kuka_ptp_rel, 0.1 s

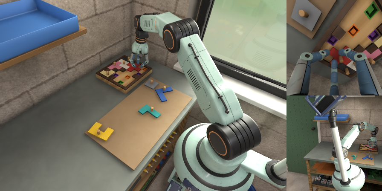R joints 124 60 58 12 67 -42, -393 -565 78, 2 -4 -100, 7 -100 4, 28, tips 0 -22 146, 19 11 147, -19 11 146. Torso joints 196. Base. Camera 430 -88 737, -64 -33 -69, -51 86 7

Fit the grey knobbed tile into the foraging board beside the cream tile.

PTP_REL {A1 0.47, A2 -3.63, A3 7.44, A4 -0.10, A5 -3.57, A6 3.95}
GRIP(28.9)
